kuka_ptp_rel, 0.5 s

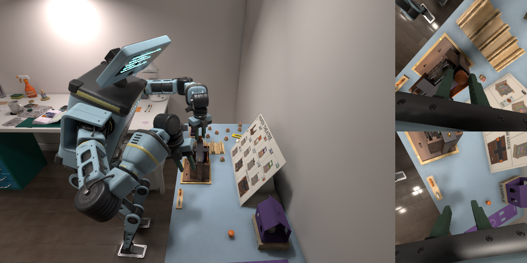R joints 97 67 -49 128 -98 102 -29, 445 -321 219, 31 0 -95, 94 -11 31, 40. L joints 118 9 -83 86 -90 97 -158, 492 -19 165, 0 0 -100, 83 56 0, 30. Torso joints 400. Base. Camera 499 -947 778, -2 85 -53, 100 2 0

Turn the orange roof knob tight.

R: GRIP(39.0)
L: PTP_REL {A1 -0.20, A2 -0.07, A3 0.28, A4 -0.05, A5 -0.20, A6 0.27, A7 54.14}
